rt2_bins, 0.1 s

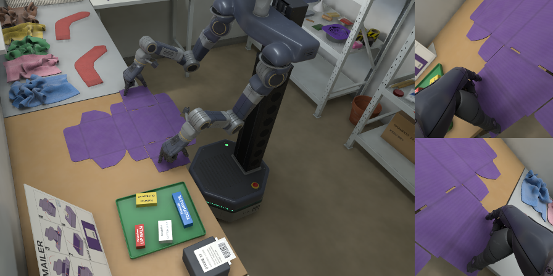R 513 -247 20, -11 -2 -99, 98 16 -11, 69, tips 15 -11 123, 15 104 124, 6 43 74, -10 40 66, -21 39 59. L 510 237 19, -11 2 -99, -98 18 11, 70, tips 15 10 124, 15 -105 124, 6 -43 74, -10 -40 66, -21 -39 60. Base. Camera 884 1059 1087, -38 -59 -72, -89 45 10

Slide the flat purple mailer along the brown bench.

0 129 128 133 128 128 128 68 128 128 128 128 128 128 128 128 128 128 128 128 128 128 128 130 129 134 128 128 128 103 128 122 128 128 133 129 128 128 128 128 128 128 128 128 128 128 128 128
